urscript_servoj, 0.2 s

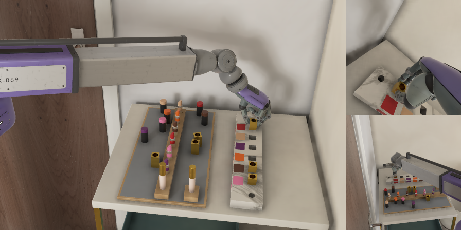R joints -45 82 292 -24 -51 41, 695 583 874, 0 -1 -100, 97 24 0, 17, tips 15 31 122, 24 64 123, 6 63 123, -8 28 64, -17 31 56. Torso joints 690. Base. Camera 874 -530 1619, -31 77 -55, 93 37 0
servoj([-0.7863, 1.4233, 0.292, -0.4123, -0.8946, 0.7139])
rq_move(208)
set_thumb([0.015, 0.031, 0.122])
set_index([0.024, 0.064, 0.123])
set_middle([0.006, 0.063, 0.123])
set_ring([-0.008, 0.028, 0.064])
set_little([-0.017, 0.031, 0.056])
set_torso([0.690])
set_base([0.000, 0.000, 0.0000])

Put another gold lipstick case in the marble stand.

servoj([-0.7857, 1.4163, 0.293, -0.4143, -0.8878, 0.7175])
rq_move(248)
set_thumb([0.016, 0.047, 0.116])
set_index([0.023, 0.055, 0.121])
set_middle([0.006, 0.055, 0.119])
set_ring([-0.008, 0.029, 0.063])
set_little([-0.017, 0.031, 0.057])
set_base([0.000, 0.000, 0.0005])
